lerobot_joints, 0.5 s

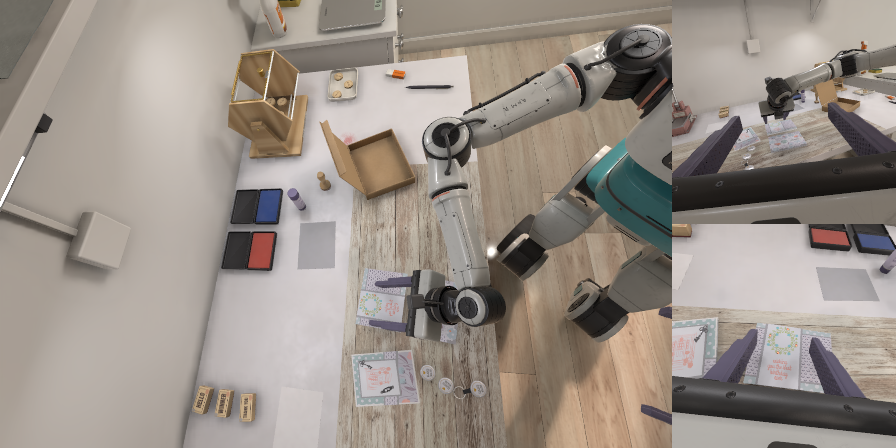R joints 77 29 -89 85 -143 99 107, 616 -281 48, 43 -56 -71, -79 -61 0, 78. L joints 4 42 1 139 -85 49 -26, 392 76 252, 41 -91 -8, -91 -41 4, 128. Torso joints 251. Camera 653 -155 826, -11 -41 -91, -74 64 -20
{"right_j1.pos": 77.4, "right_j2.pos": 28.9, "right_j3.pos": -88.8, "right_j4.pos": 85.1, "right_j5.pos": -143.4, "right_j6.pos": 99.1, "right_j7.pos": 107.3, "right_grip.pos": 61, "left_j1.pos": 3.7, "left_j2.pos": 42.4, "left_j3.pos": 1.3, "left_j4.pos": 138.7, "left_j5.pos": -84.9, "left_j6.pos": 48.8, "left_j7.pos": -26.5, "left_grip.pos": 100, "t1.pos": 250.9}

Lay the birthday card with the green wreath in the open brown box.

{"right_j1.pos": 77.0, "right_j2.pos": 28.7, "right_j3.pos": -93.7, "right_j4.pos": 79.6, "right_j5.pos": -142.8, "right_j6.pos": 91.9, "right_j7.pos": 109.1, "right_grip.pos": 58, "left_j1.pos": 4.0, "left_j2.pos": 42.4, "left_j3.pos": 1.1, "left_j4.pos": 138.6, "left_j5.pos": -85.0, "left_j6.pos": 48.8, "left_j7.pos": -26.3, "left_grip.pos": 100, "t1.pos": 250.4}
